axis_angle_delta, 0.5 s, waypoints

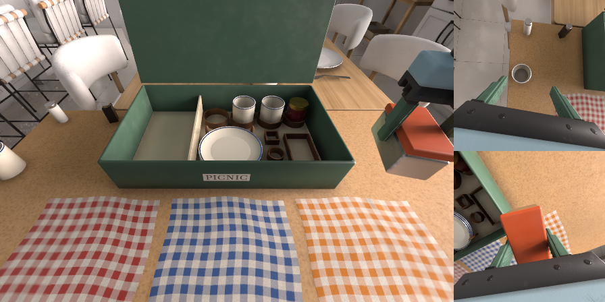R 466 -299 176, 0 0 -100, -26 -96 0, 60. L 486 533 182, 46 -10 -88, -18 -98 2, 88. Base. Head 0 48. Camera 242 0 390, 67 0 -74, 0 -100 0

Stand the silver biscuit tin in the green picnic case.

right position: 9.8 10.6 -1.2; rotation: 0.02 -0.01 1.00 14.4; gripper: 5.0
left position: 0.0 0.0 0.0; rotation: -0.62 -0.68 0.39 0.1
base: 0.0 0.0 0.0
